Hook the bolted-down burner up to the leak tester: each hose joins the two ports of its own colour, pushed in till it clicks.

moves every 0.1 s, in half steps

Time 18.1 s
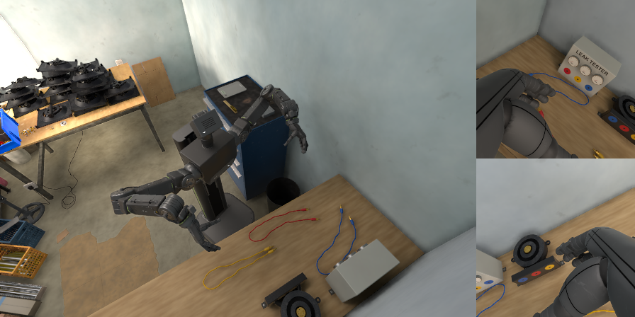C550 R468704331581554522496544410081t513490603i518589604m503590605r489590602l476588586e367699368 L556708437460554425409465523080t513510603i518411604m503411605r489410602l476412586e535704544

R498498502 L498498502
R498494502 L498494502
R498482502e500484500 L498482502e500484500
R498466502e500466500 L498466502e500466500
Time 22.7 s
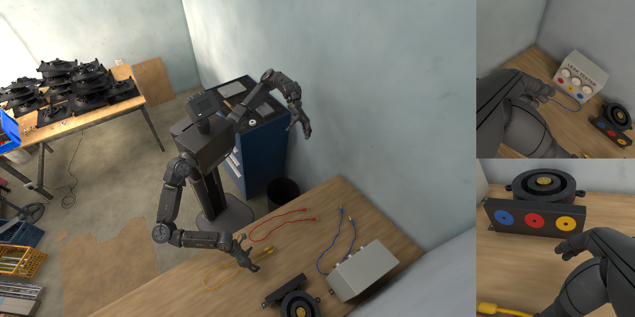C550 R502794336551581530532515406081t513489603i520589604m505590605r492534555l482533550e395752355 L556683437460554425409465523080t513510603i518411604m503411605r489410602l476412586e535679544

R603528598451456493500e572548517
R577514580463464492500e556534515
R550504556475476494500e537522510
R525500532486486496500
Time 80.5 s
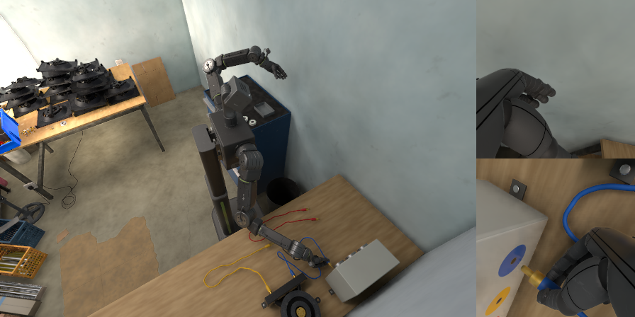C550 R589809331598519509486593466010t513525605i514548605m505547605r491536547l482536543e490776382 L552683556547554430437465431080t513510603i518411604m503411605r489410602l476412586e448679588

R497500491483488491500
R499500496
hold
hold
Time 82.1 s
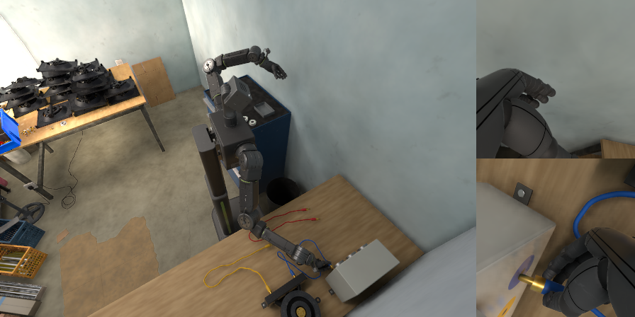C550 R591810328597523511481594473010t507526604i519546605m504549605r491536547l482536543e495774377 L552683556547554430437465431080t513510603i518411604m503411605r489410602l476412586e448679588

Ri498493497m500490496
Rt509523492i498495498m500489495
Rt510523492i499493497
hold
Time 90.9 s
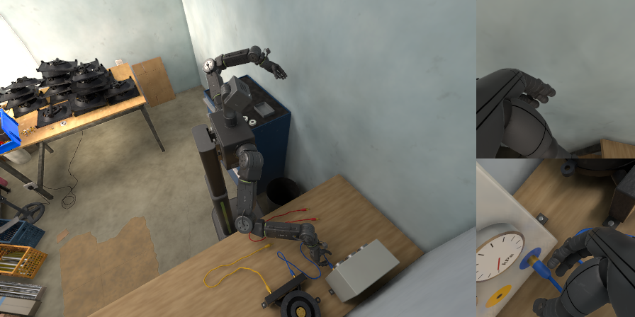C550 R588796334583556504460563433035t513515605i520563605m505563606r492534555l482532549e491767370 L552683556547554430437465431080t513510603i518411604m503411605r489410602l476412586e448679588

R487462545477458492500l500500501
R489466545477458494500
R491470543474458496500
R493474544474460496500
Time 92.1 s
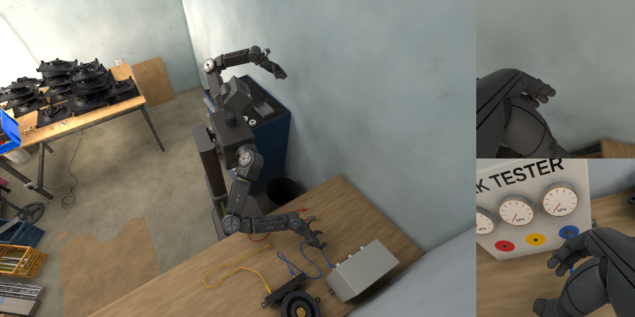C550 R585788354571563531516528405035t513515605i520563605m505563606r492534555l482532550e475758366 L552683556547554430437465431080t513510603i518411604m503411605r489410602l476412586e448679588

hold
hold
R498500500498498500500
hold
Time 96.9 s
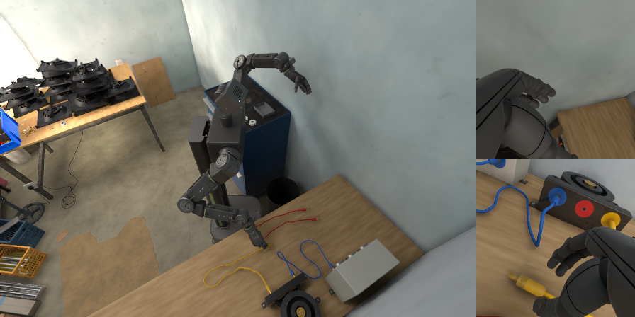C550 R513808359534594506537493407035t513515605i520563605m505563606r492534555l482532550e416758397 L576683517512554416413465465080t513510603i518411604m503411605r489410602l476412586e496679590

R500500498
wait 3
R511512494497500510500t500503500i500498501m500497500
R522524491493500517500i500500501m500498500e537528471
R530538488490500523500t500508499i500497500m500496499r500500499l500501499
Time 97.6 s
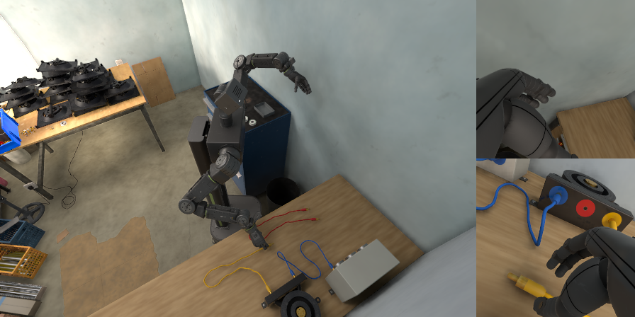C550 R514810359531595505537493407032t513517605i520563606m505561605r492534555l482532550e419760395 L576683517512554416413465465080t513510603i518411604m503411605r489410602l476412586e496679590

R528544488490500523500t500501500i500498500m500499500r500499500l500501500
R522544491493500519500t500506499i500494499m500496499
R511540496t500499500i500498500m500499500l500500501
R504532499497500508500
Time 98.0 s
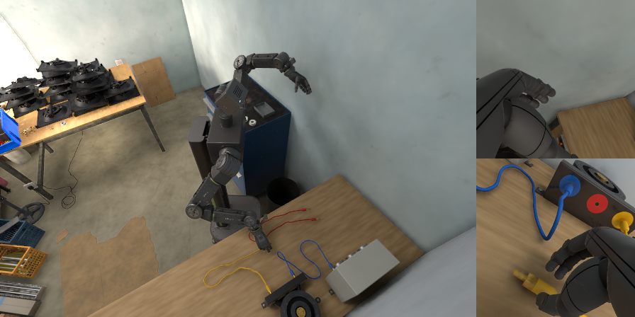C550 R518817357520598501538493408024t513522604i520558605m505558605r492533555l482533550e426766392 L577683517512554416413465465080t513510603i518411604m503411605r489410602l476412586e496679590

R500524500m500501500
R500514500
hold
hold
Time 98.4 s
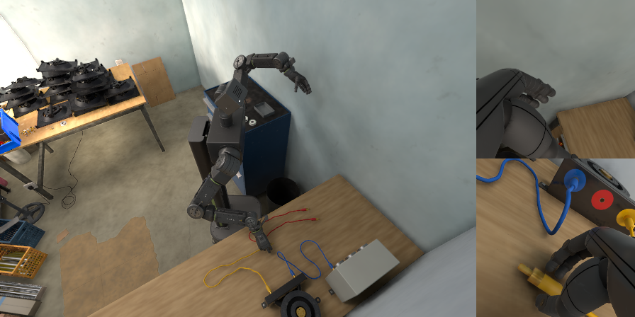C550 R518820357518598500538493408026t513520604i520559605m505559605r492533555l482533550e427767392 L576683517512554416413465465080t513510603i518411604m503411605r489410602l476412586e496679590

Rt500499501
hold
Rt500498501
Rt500504500i500495500m500496500
Rt500505500
R498504498i500494500m500496501
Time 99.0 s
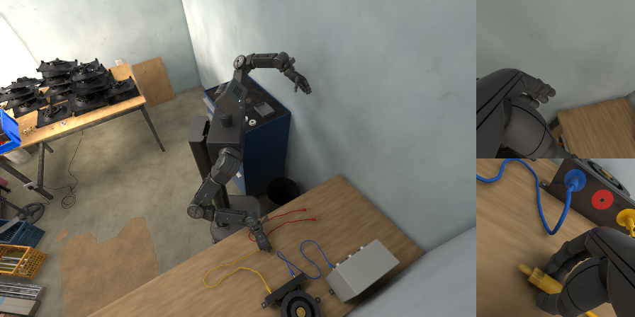C550 R518820357518598500538493408021t513522605i520555606m505556605r492533555l482533550e427767392 L576683517512553416413465465080t513510603i518411604m503411605r489410602l476412586e496679590

R498504498t500505500i500494500m500496501
Rt500505500i500494500m500495500
Rt500505500i500494500m500494500
Ri500499500m500494500
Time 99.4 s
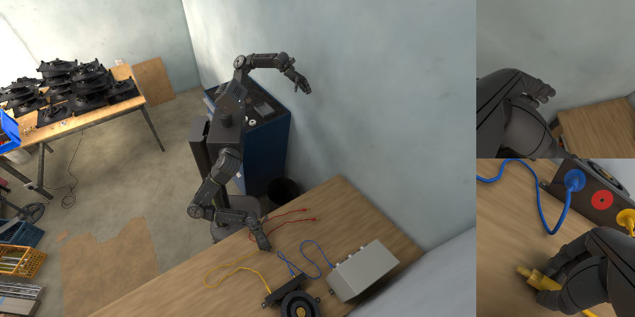C550 R518820357518598500538493408014t513524605i520550606m505551606r492533555l482533550e427767392 L576683517512553416413465465080t513510603i518411604m503411605r489410602l476412586e496679590

Rt500502499m500497499
Rt500511497i499494498m500496498l501500499
Rt501520493i498489496m500493496r500500498l501500498
R496504497501500492500t502526490i497487495m499490495
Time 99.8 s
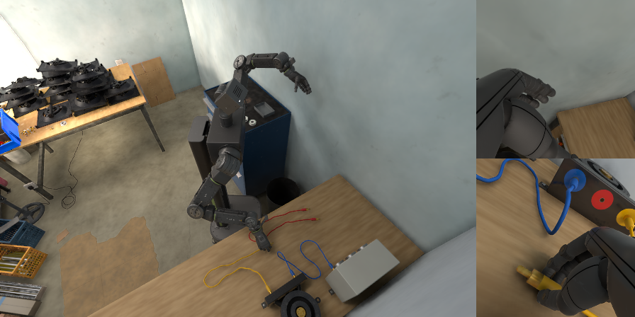C550 R518820357518598500538493408011t513525605i520549606m506549605r492533554l482533549e427767392 L576683517512554416413465465080t513510603i518411604m503411605r489410602l476412586e496679590

R494504497503498478500r500500497l500500498
R492504497505498464500l500500498
R490504497507496455500r500500498
R490506497507494451500r500500498l501500498
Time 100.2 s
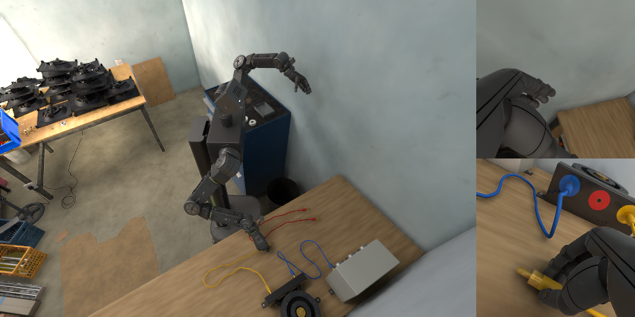C550 R518820357533594503538489408010t512526604i519549606m504549605r492533552l482533547e423765396 L576683517512554416413465465080t513510603i518411604m503411605r489410602l476412586e496679590

R492506497507494451500
R492508497507494451500t503523491i499487495r500500498l500500498
R494510497507492451500
R496508499507492453500i498487495r500501498l500500498
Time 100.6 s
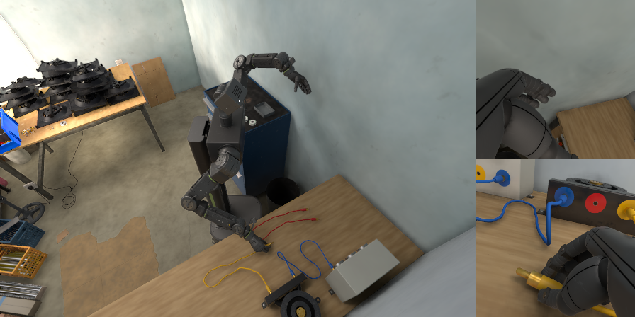C550 R517820357558581508538482409010t513526604i521549606m504549605r492533550l482533545e419763402 L576683517512553416413465465080t513510603i518411604m503411605r489410602l476412586e496679590

R500502500509494457500
R508488499511498467500
R522468499513504480500
R542452500518510489500t502523491r500501499l500501499
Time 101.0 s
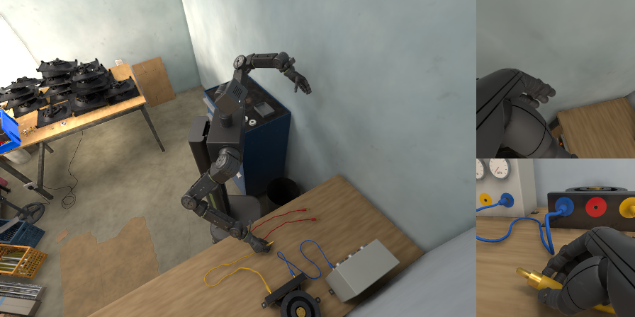C550 R520817357573567514535481408010t513526604i520549606m504549605r492534549l482533544e419764404 L576683517512554416413465465080t513510603i518411604m503411605r489410602l476412586e496679590

R568442502527518492500e525520482
R592442504533522495500
R614444507537524495500
R626450507537524495500r499501499l500501500
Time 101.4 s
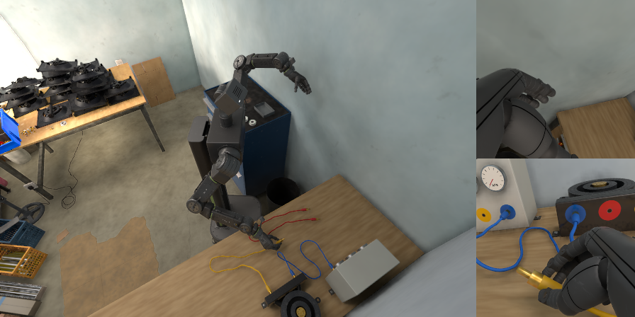C550 R535807358576562516523497403010t512526604i520549606m504549605r492535548l482534543e425769401 L576683517512554416413465465080t513510603i518411604m503411605r489410602l476412586e496679590

R632456508537524495500
R636462508537524495500e636572494
R636468508537524495500e648564498
R639472507537524495500e652548486
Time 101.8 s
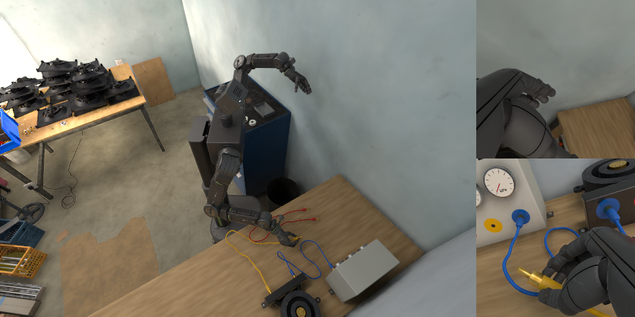C550 R558801359580557518510518402010t512526604i520549606m504549605r491536547l482535543e446781400 L577683517512554416413465465080t513510603i518411604m503411605r489410602l476412586e496679590

R639476505537524495500e652532482
R635480502537526495500e655520489
R631484502539526496500e649506488
R621488502541526496500e637496488
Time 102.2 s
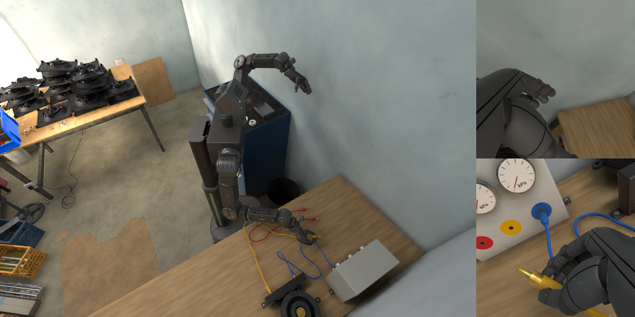C550 R581799360584550518497539408010t512526604i520549606m504549605r491536547l482535543e471786398 L577683517512554416413465465080t513510603i518411604m503411605r489410602l476412586e496679590

R611492499541528496500e628488495
R596496496541528496500e612482495
R582502492541528494500e595478490
R566506490541526494500e580478492
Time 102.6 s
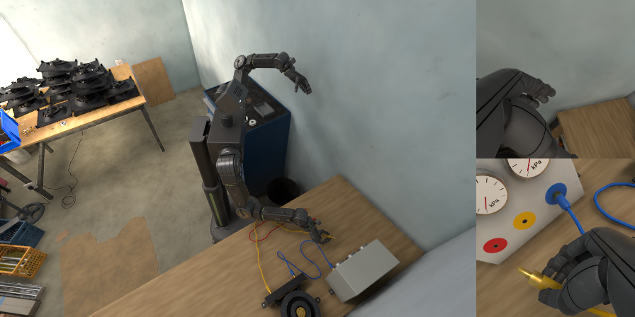C550 R597798359588544516485559421010t512526604i520549606m504549605r491536547l482535543e491783396 L577683517512554416413465465080t513510603i518411604m503411605r489410602l476412586e496679590

R551510483541526494500e569480498
R535514481541528496500e555480496
R524516477541528496500e541480486
R514520474541528496500e531482484
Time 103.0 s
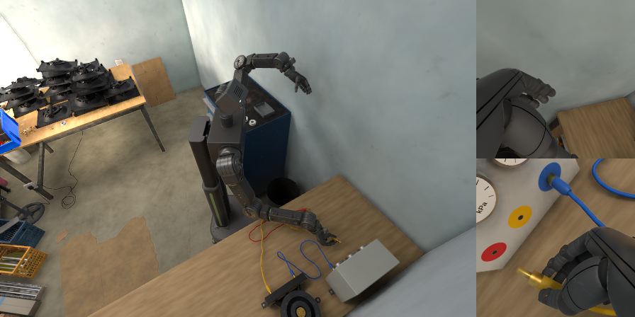C550 R603800356591539512477575438010t512526604i520549606m504549605r491536547l482535543e500780395 L577683517512554416413465465080t513510603i518411604m503411605r489410602l476412586e496679590

R505522468541528496500
R499526464541528496500
R496526461541526496500
R496528459539526496500
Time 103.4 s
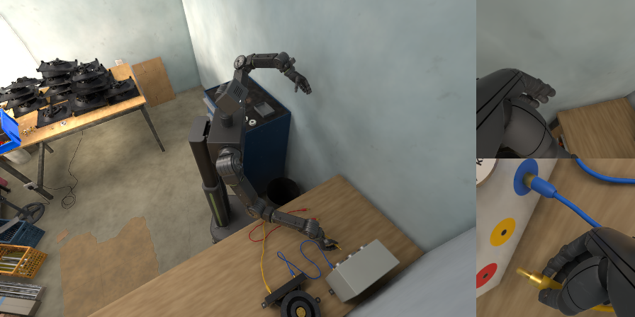C550 R604805350594534506470588464010t512526604i520549606m504549605r491536547l482535543e504778394 L577683517512554416413465465080t513510603i518411604m503411605r489410602l476412586e496679591

R498528457537524495500
R502526460531522497500
R505520466523516497500
R504512476514510498500
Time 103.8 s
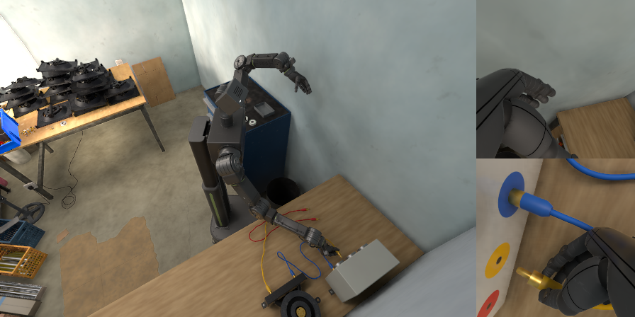C550 R605809343595532500469594483010t512526604i520549606m504549605r491536547l482535543e509775392 L577683517512554416413465465080t513510603i518411604m503411605r489410602l476412586e496679591

hold
hold
R498500498
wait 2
R503502496508500487500
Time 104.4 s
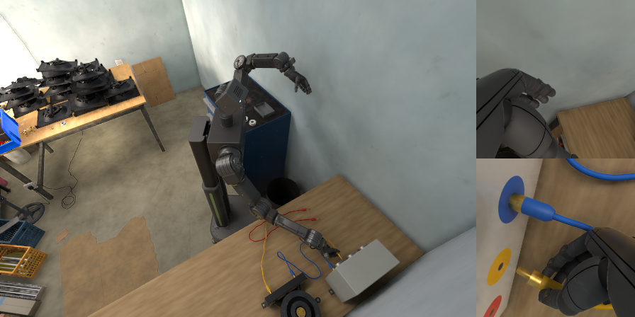C550 R605809343595531500469594485010t512526604i520549606m504549605r491536547l482535543e510774391 L577683517512554416413465465080t513510603i518411604m503411605r489410602l476412586e496679591

R507504495514500476500
R511506494519500465500
R511506494522502461500
R511506494522502461500
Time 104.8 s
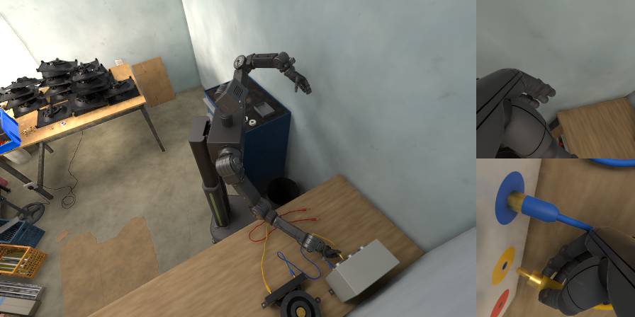C550 R607810342599516502484599494010t512526604i520549606m504549605r491536547l482535543e510774391 L577683517512554416413465465080t513510603i518411604m503411605r489410602l476412586e496679590

R511506496522502463500
R509506497516502472500
hold
hold
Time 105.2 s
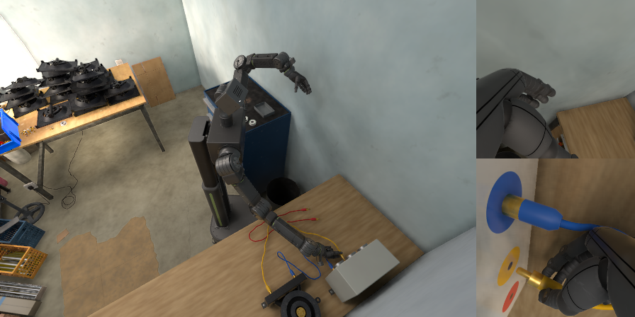C550 R608810341600500501500600504010t512526604i520549606m504549605r491536547l482535543e510773391 L577683517512554416413465465080t513510603i518411604m503411605r489410602l476412586e496679590

hold
hold
R501500494498500498500
R504500488
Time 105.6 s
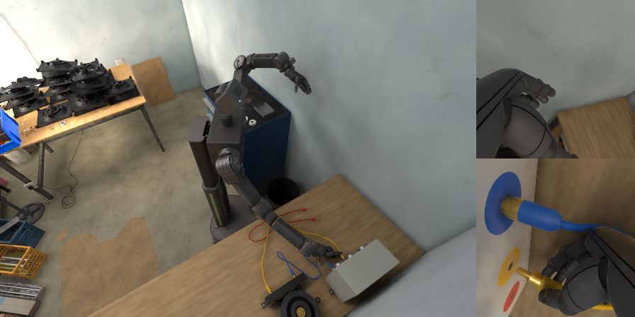C550 R609810341600499501501600504010t512526604i520549606m504549605r491536547l482535543e510773390 L577683517512554416413465465080t513510603i518411604m503411605r489410602l476412586e496679590

R504500484
R507500483
R505498482
R500498484
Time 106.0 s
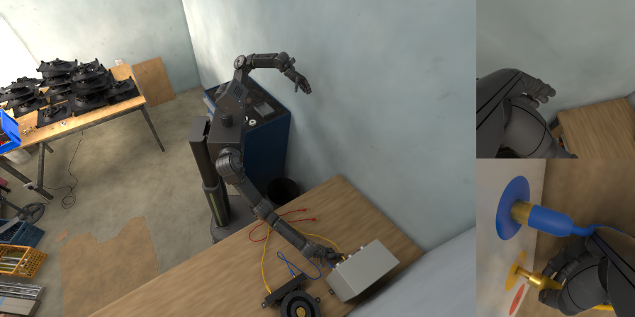C550 R610810339600499500501600504010t512526604i520549606m504550605r491536547l482535543e512772389 L577683517512554416413465465080t513510603i518411604m503411605r489410602l476412586e496679590

R496498485498498500500
R494498485
R494498485
R494496485
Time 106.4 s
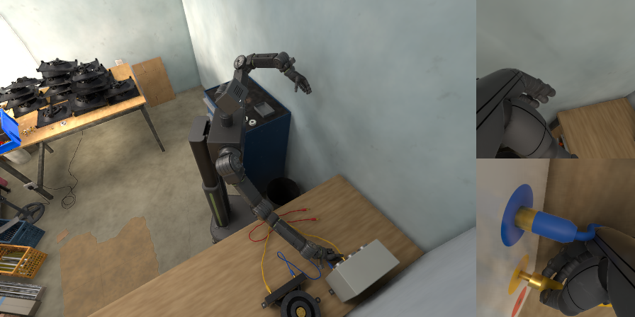C550 R609810338600499500501600504010t511527604i520548606m504550605r491536547l482535543e512771388 L577683517512553416413464465080t513510603i518411604m503411605r489410602l476412586e496679591

hold
R496496487
hold
hold
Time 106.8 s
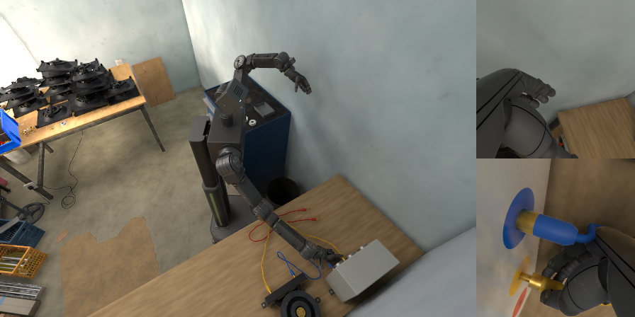C550 R609810337600499500501600504010t510527604i520548606m504550605r491536547l482535543e512771388 L577683517512553416413464465080t513510603i518411604m503411605r489410602l476412586e496679591

hold
hold
R499496492498510500500
R499496494496520497500
R501498494496528497500
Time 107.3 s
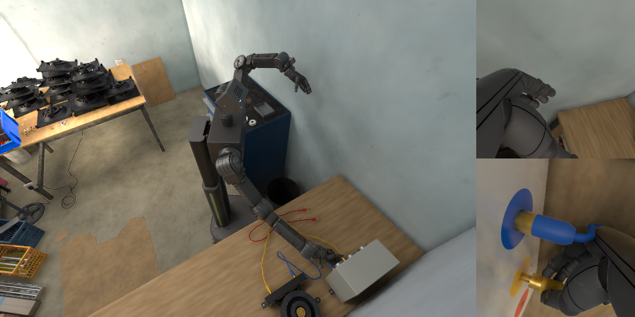C550 R609810337600499496502600504010t510527604i520548606m504550605r491536547l482535543e511772389 L577683517512553416413465465080t513510603i518411604m503411605r489410602l476412586e496679590

R501498494496530497500
R501498494496522497500
R499498494498514498500
hold
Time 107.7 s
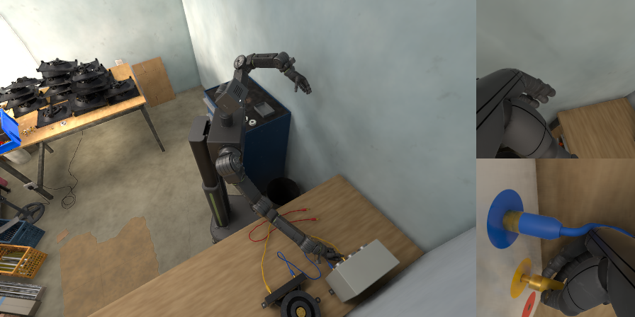C550 R609810337599498484502600502010t510527604i520548606m504550605r491536547l482535543e511774394 L577683517512553416413464465080t513510603i518411604m503411605r489410602l476412586e496679590

hold
hold
hold
R500498486t507533484i497482492m500484492
R503496480t508537479i496480490m500482490
